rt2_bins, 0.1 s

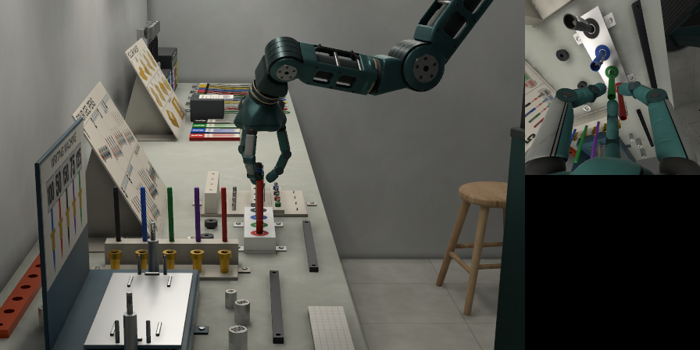R 230 469 136, 0 0 -100, -99 -16 0, 22, tips 0 -20 153, 17 10 152, -16 9 152. Base. Camera -1227 1226 564, 86 -45 -25, -46 -89 1

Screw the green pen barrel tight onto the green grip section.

0 128 128 128 128 127 174 216 128 128 128 128 128 128 128 128 128 128 128 128
